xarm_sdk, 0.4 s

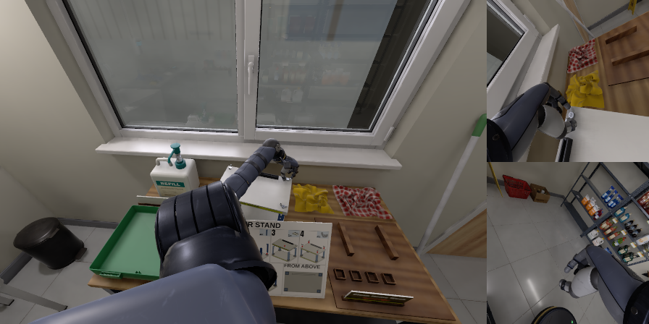R 588 -104 340, 0 -1 -100, 13 -99 1, 7, tips 15 31 125, 16 62 125, 6 44 75, -9 41 66, -21 39 59. L 482 623 213, 0 -1 -100, -100 -4 0, 13, tips 14 -27 124, 15 -66 125, 6 -44 74, -10 -40 66, -22 -39 60. Base. Head 72 39. Camera 77 82 830, 24 74 -63, 95 -31 0
right.set_servo_cartesian([588.0, -104.4, 340.4, 179.4, 0.3, 7.5])
right.set_gripper_position(59)
right.move_thumb(15.2, 31.4, 124.5)
right.move_index(15.6, 62.1, 125.3)
right.move_middle(6.4, 44.0, 74.7)
right.move_ring(-9.5, 40.5, 65.8)
right.move_little(-20.9, 38.9, 59.2)
left.set_servo_cartesian([482.3, 623.1, 212.6, -179.8, -0.6, -87.5])
left.set_gripper_position(115)
left.move_thumb(14.1, -27.0, 123.9)
left.move_index(15.0, -66.3, 124.8)
left.move_middle(6.3, -43.6, 74.4)
left.move_ring(-9.5, -40.4, 66.4)
left.move_little(-21.5, -39.0, 60.0)
base.move(0.0, 0.0, 0.0)
head.move(72.0, 39.0)

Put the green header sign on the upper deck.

right.set_gripper_position(60)
right.move_thumb(15.4, 31.4, 124.5)
right.move_index(15.5, 62.0, 125.3)
right.move_middle(6.3, 43.9, 74.7)
right.move_ring(-9.5, 40.6, 65.1)
right.move_little(-20.6, 38.9, 59.3)
left.set_servo_cartesian([482.0, 624.0, 219.6, -179.8, -0.6, -87.5])
left.set_gripper_position(126)
left.move_thumb(14.6, -26.4, 124.8)
left.move_index(14.7, -67.5, 124.8)
left.move_middle(6.2, -43.6, 75.0)
left.move_ring(-9.5, -40.4, 66.6)
left.move_little(-21.4, -39.0, 60.3)
head.move(71.9, 39.0)
